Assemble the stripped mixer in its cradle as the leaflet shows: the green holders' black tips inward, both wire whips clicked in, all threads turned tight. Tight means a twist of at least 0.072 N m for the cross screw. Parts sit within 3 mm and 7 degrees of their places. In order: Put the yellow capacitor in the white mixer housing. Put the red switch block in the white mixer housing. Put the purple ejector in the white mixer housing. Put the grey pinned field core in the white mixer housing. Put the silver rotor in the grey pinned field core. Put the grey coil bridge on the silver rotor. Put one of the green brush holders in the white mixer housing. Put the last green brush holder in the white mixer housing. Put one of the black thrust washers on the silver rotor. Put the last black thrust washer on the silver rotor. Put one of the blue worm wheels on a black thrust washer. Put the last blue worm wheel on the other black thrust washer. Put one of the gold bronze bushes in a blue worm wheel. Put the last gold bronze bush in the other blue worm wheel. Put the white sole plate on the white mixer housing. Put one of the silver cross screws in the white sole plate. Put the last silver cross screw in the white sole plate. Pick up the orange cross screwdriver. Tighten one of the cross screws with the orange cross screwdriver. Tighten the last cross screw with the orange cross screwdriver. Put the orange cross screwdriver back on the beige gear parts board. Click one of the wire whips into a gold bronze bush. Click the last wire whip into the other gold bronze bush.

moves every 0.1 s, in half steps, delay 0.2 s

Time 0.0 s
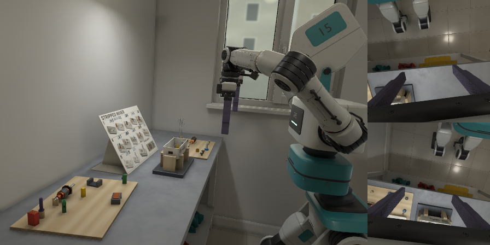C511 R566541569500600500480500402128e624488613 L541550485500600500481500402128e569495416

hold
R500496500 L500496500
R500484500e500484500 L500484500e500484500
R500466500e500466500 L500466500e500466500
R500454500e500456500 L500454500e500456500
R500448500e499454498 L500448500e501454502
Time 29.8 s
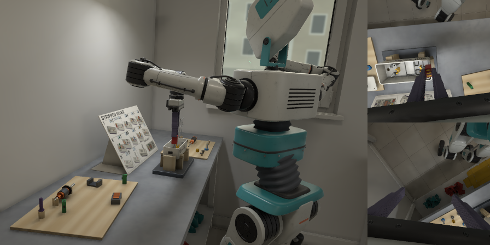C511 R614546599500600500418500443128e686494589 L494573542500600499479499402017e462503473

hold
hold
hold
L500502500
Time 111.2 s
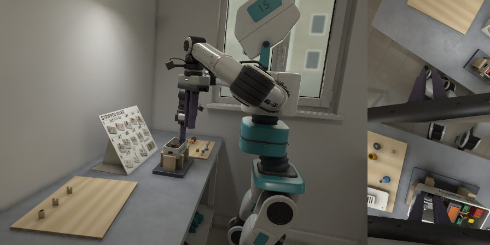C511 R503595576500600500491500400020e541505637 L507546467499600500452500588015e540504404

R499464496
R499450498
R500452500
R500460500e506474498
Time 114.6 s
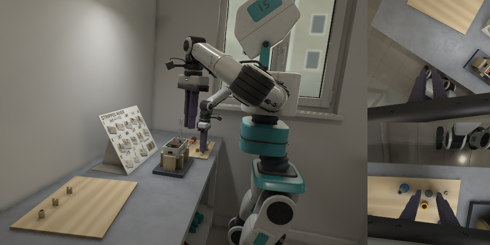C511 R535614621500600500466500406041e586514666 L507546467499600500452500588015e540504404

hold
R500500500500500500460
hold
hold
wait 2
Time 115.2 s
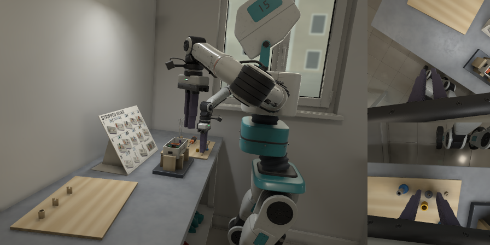C511 R535615621500600500466500406031e585514666 L507546467499600500452500588015e540504404

hold
R500488500
R499470498
R488450487
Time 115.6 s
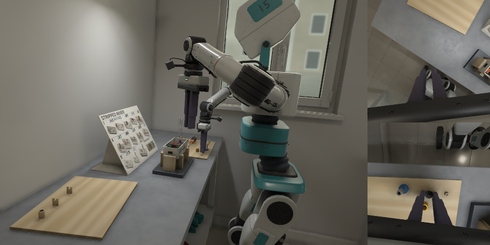C511 R535614621500600500466500406021e585514666 L507546467499600500452500588015e540504404

R469434470
R451430451501502497500
R438434436
R431438430
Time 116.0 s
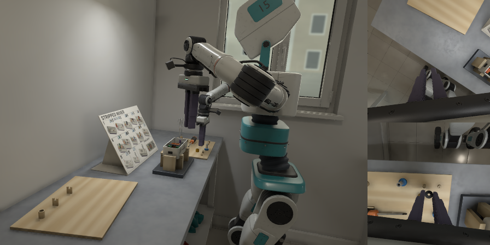C511 R530602616500600500466500406021e584512665 L507546467499600500452500588015e540504404

R429442428
R426448425e417468449
R423456422499502503500e418472440
R423466422e419482431
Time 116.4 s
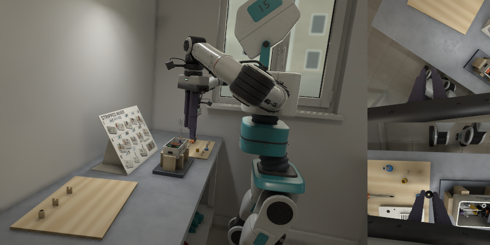C511 R515589601501600501465501406021e564505657 L507546467499600500452500588015e540504404

R423478424e427488431
R433488435
R451496453
R472500471
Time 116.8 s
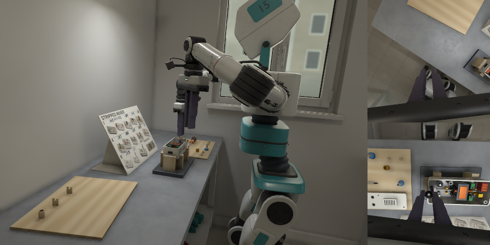C511 R498582584501600501464501407021e546500642 L507546467499600500452500588015e540504404

R488500489
R497500499500502500500
hold
R500502500500500500500
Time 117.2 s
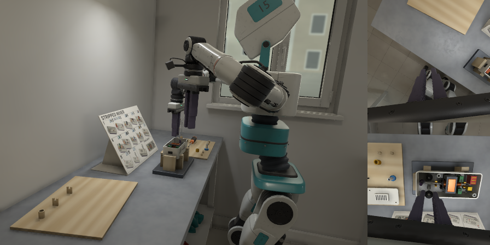C511 R493582578500600500464500407021e540500635 L507546467499600500452500588015e540504404

hold
R503502501
R503516501
R503532501498500501500
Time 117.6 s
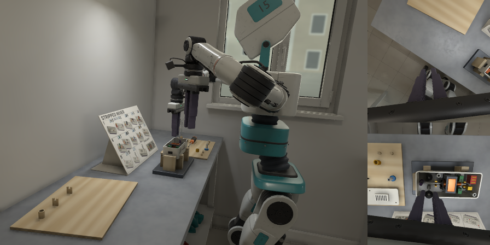C511 R493582578500600500464500407021e540501635 L507546467499600500452500588015e540504404

R502538499
R500536500
R500530500
R500524500
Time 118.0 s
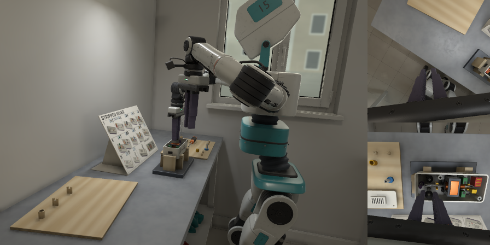C511 R494589579500600500464500407021e540503635 L507546467499600500452500588015e540504404

R500522500
R500520500
R500512500
hold
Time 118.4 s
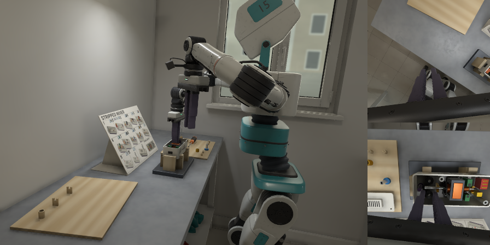C511 R494594579500600499464499407021e539507635 L507546467499600500452500588015e540504404

hold
R500500500500500500510
R500500500500500500503
R500498500
R500486500
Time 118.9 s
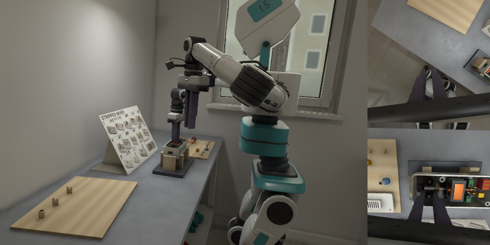C511 R493595579500600500464499407021e539507635 L507546467499600500452500588015e540504404

R500472500
R500458500
R500450500e507470502
R500456500
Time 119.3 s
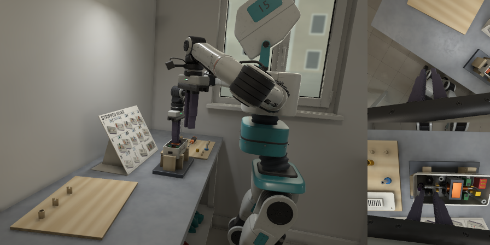C511 R494591579500600499464499407024e539506635 L507546467499600500452500588015e540504404

R500466500
R500482500
hold
hold
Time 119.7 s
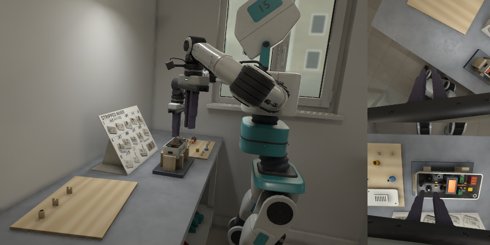C511 R493582579500600499464499407024e541501636 L507546467499600500452500588015e540504404

R506502519500504500508
R513502542502508499500
R524506570502512499500
R531516589500516500500
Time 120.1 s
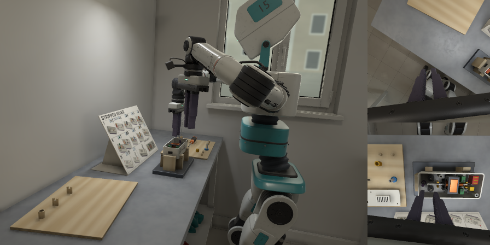C511 R494582581500600500462500408024e542501637 L507546466499600500452500588015e540504404

R534532598500520500500
R533550597500520500500e561518554
R532562586500518500500
R526566574502514499500
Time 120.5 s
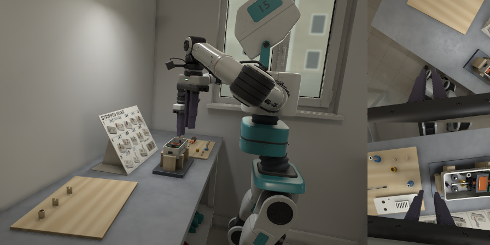C511 R501588601500600500450500413032e553503649 L507546467499600500452500588015e540504404

R520556557502510499500
R512538538500508500500
R506518519500504500500
hold
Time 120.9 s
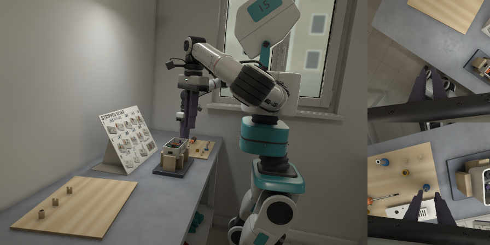C511 R506600615500600500442500419032e563509657 L507546467499600500452500588015e540504404

hold
hold
R503516495
R504534492
R503538495
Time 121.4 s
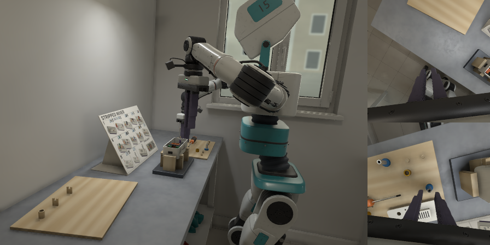C511 R507602617500600500441500419032e565510658 L507546467499600500452500588015e540504404

R502530499
R502516499
R500504500
hold
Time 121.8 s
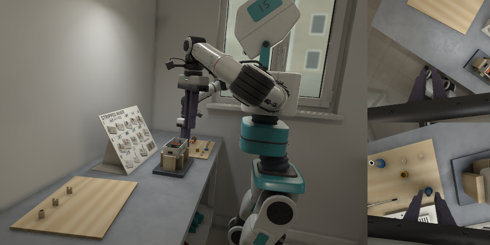C511 R507609616500600500441500419032e563513657 L507546467499600500452500588015e540504404

hold
R500500500500500500468
hold
R500500500
hold
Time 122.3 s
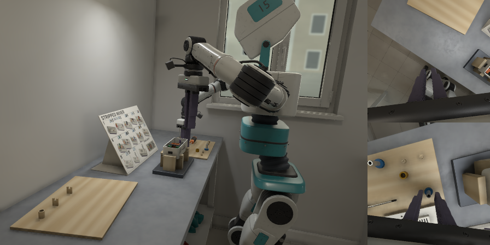C511 R508610616500600500441500419029e563513657 L507546467499600500452500588015e540504404

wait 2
R500496500
R499480498
R500460494500498500500
R499438477500494500500
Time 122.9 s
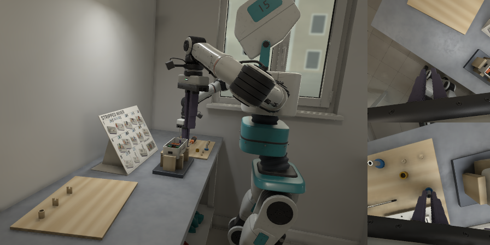C511 R508609616500600500441500419012e563513657 L507546467499600500452500588015e540504404

R494422456500488500500e486462488
R493416437502482499500e469458476
R491418425501480497500e461462469
R490422417499478498500e456462462
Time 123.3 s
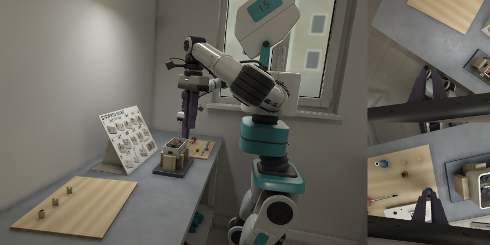C511 R507597611499600500445500417012e563507656 L507546467499600500452500588015e540504404

R489430413499476498500e454460456
R490446409500476500500
R489464407498476501500
R491482425498480501500
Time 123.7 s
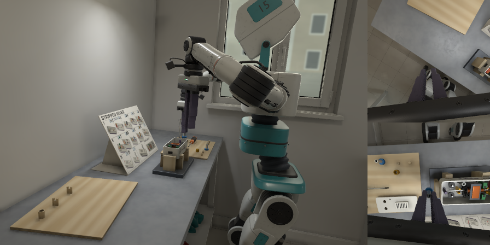C511 R505579593500600501460501408012e553499648 L507546467499600500452500588015e540504404

R492494450498486501500
R498500473498492501500
R499500492
hold
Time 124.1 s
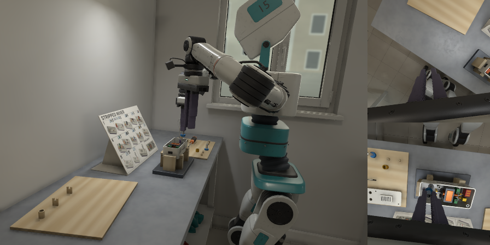C511 R503574577500600501474501403012e544496638 L507546467499600500452500588015e540504404

hold
R501516502
R501532502499500498500
R501538502
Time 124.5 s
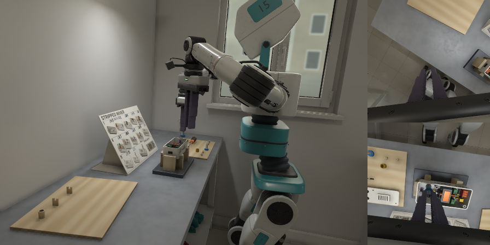C511 R503574576500600500475500403012e544496638 L507546467499600500452500588015e540504404

R499534503
R500528500
R500524500
R500522500
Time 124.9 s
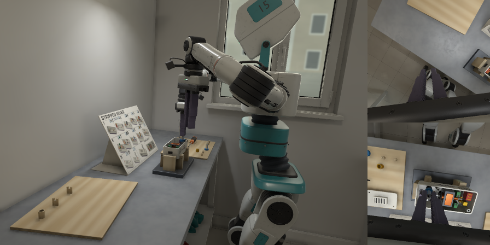C511 R503582576501600500475500403012e543500638 L507546467499600500452500588015e540504404

R500520500
hold
R500502500
hold
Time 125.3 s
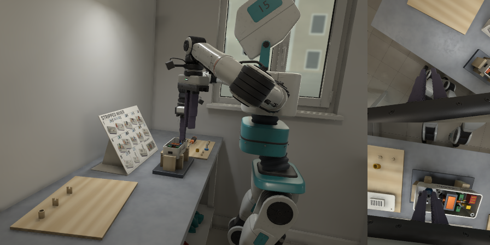C511 R503587576501600500475500403012e542502638 L507546467499600500452500588015e540504404

hold
R500500500500500500510
R500500500500500500504e499492496
hold
hold
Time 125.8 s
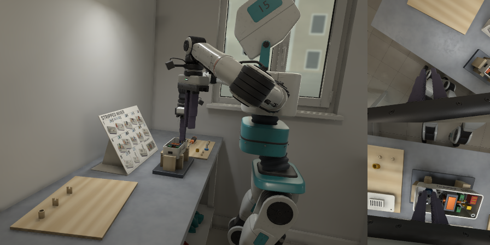C511 R503587576500600500475500403012e542502638 L507546467499600500452500588015e540504404

hold
hold
R500494500
R500482500
R500474500
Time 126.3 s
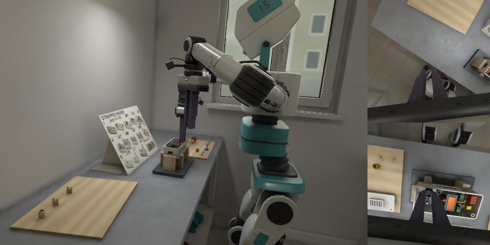C511 R503587576500600500475500403016e542501637 L507546467499600500452500588015e540504404

R500472500
R500478500
R500490500
hold
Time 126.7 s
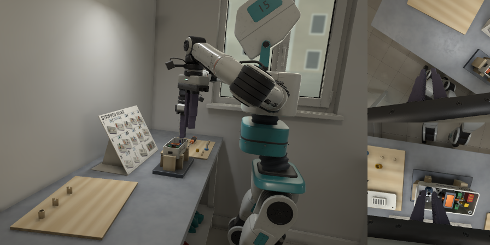C511 R503582576500600500475500403016e543499638 L507546467499600500452500588015e540504404

hold
R509496514500504500516
R520494529500508500500
R534498552500512500500
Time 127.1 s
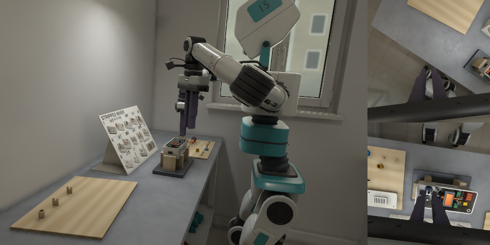C511 R503581576500600500475500403016e543499638 L507546467499600500452500588015e540504404

R544506572500516500500
R551518582500520500500
R554528584502522499500e578510561
R557534585502522499500
